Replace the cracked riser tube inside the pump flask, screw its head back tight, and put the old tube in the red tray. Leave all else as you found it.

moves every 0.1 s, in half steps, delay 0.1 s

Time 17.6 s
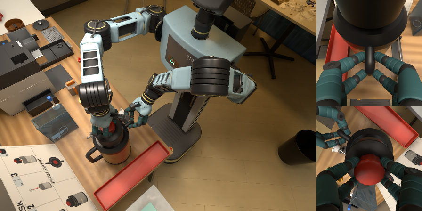C560 R468664322500600500480500402035t520476630i519526631m481526631r481474631e457624396 L487693339453577457434501575011t519514629i519487630m481488629r481513629e542590326

R501498501500548500500t499493500i500506500m500507500r500493500
R503500503500592500500t499493501i500506500m500507500r500494500
R503500503500622500500t499496501i500504500m500504500r500497500
R501500501500632500500i500501500m500501500
R501498501500634500500
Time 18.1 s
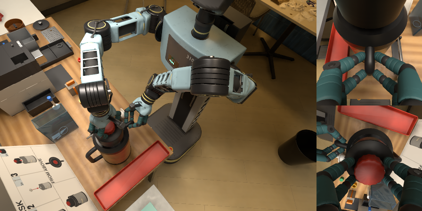C560 R468664322500600501432501427050t519467631i519533631m481533631r481467631e457624396 L487693339453577457434501575011t519514629i519487630m481488629r481513629e542590326

R501498501500634500500
R503498503499634501500
R503498503499634501500
R503500503500634500500
R501500501500634500500
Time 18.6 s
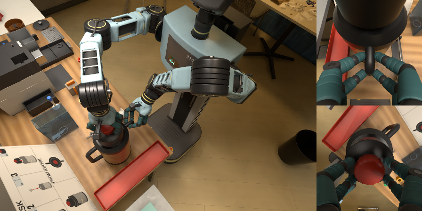C560 R468664322500600500401500511050t519467631i519533631m481533631r481467631e457623396 L487693339453577457434501575011t519514629i519487630m481488629r481513629e542590326

R500500503500636500500
R501498501499636501500
R503498503500634500500
R503498503500634500500
R501498501500634500500
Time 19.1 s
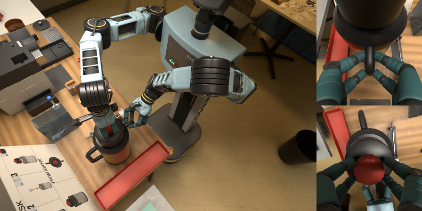C560 R468664322500600499459501591050t519467631i519533631m481533631r481467631e456622397 L487693339453577457434501575011t519514629i519487630m481488629r481513629e542590326

R501498501500636500500t500505500i500495500m500495500r500505500e503488500 Lt499478489i501536474m501533477
R501498501500634500500
R501500501500628500500t500505500i500495500r500505500
R503500503500588500500t500505500i500495500m500495500r500505500
R501498501500544500500t500505500i500495500r500505500
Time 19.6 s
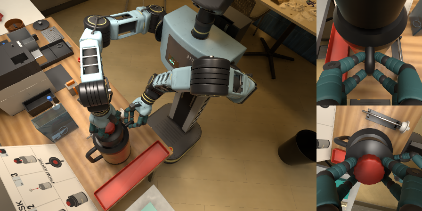C560 R468664322500600499564500577040t519472631i519528631m481529631r481472631e457620397 L487693339453577457434501575011t518514629i519487630m481488629r481513629e542590326

Rt500501500i500501500m500496500r500499500
Rt500506498i500492498m500492498r500508498
R503498503t500517494i500474491m500475491r500525491
R503498503500492500500t500527488i500460480m500461481r500539481
R503498503500454500500t500522492i500466485m500467486r500533486
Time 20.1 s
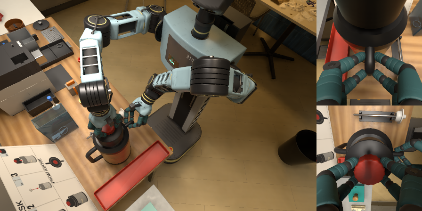C560 R468664322500600500572500570034t519475630i519525631m481525630r481475630e457620397 L487693339453577457434501575011t518514629i519487630m481488629r481513629e542590326

R503496503500410500500
R503496503500378500500t499519494i500469487m500470488r500531487 L501498501
R503496503499368501500t499522492i500465484m500467485r500534484
R503496503499364501500t499525490i500462480m500463482r500538481
R503496503499364501500t499527488i500458477m500460478r500541477
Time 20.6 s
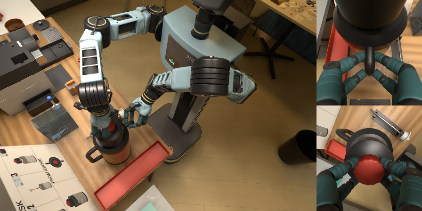C560 R468664322500600500505500600033t519476630i519525631m481525630r481475630e456621397 L487693339453577457434501575011t518514629i519487630m481488629r481513629e542590326

R503496503500364500500
R503496503500364500500
R503496503500364500500
R503496503500364500500
R503496503500366500500
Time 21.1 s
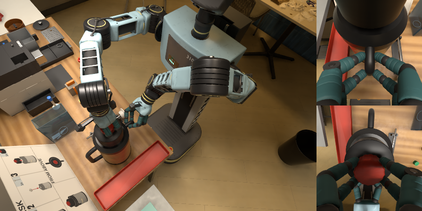C560 R468664322501600500416500554033t519476630i519525631m481524630r481476630e457623396 L487693339453577457434501575011t518514629i519487630m481488629r481513629e542590326

R503496503500366500500
R503496503499364499500
R503496503499364499500
R503496503500364500500
R503496503500364500500
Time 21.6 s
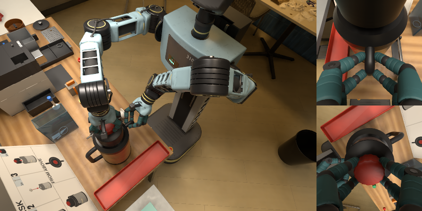C560 R468664322500600500411500455032t519476630i519525631m481524630r481476630e457623396 L487693339453577457434501575011t518514629i519487630m481488629r481513629e542590326

R503496503501364499500
R501496501501372499500t499520493i500467485m500468486r500532486
R503496503500412500500t500507498i500488497m500488497r500512497
R503496503500458500500t500499500i500501500m500501500r500499500
Rt500497500i500503500m500503500r500497500
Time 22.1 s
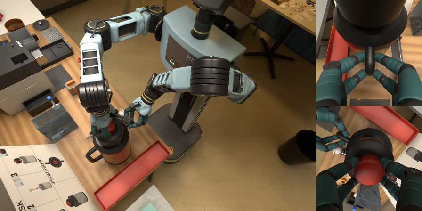C560 R468663322500600500479500402034t519475630i519526631m481525631r481475631e457624396 L487693339453577457434501575011t518514629i519487630m481488629r481513629e542590326

R501498501501508499500t500495500i500504500m500504500r500495500 Lt500478489i500537473r500465476
R501498501500548500500t499493500i500506500m500506500r500494500
R501498501500592500500t499494501m500506500r500495500
R503500503500622500500t499497501m500504500
R501500501500632500500
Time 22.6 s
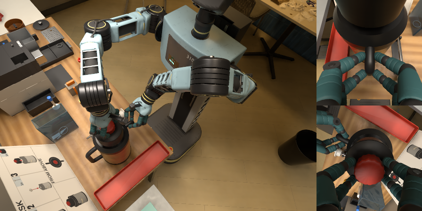C560 R468663322500600500448501414049t519467631i519532631m481532631r481468631e457624396 L487693339453577457433501575011t518514629i519487630m481488629r481513629e542590326

R501500501500634500500
R501498501499636501500
R503498503499636501500
R503498503500634500500
R503498503500634500500
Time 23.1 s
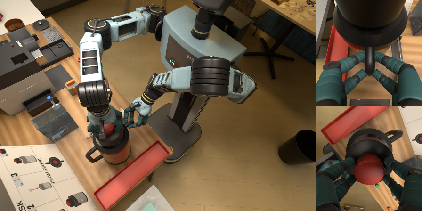C560 R468663322500600500400500501050t518467631i519533631m481533631r481467631e457623396 L487693339453577457434501575011t518514629i519487630m481488629r481513629e542590326

R501500501500634500500
R501500501500634500500
R500500503500634500500
R502498504500636500500
R503498503499636501500
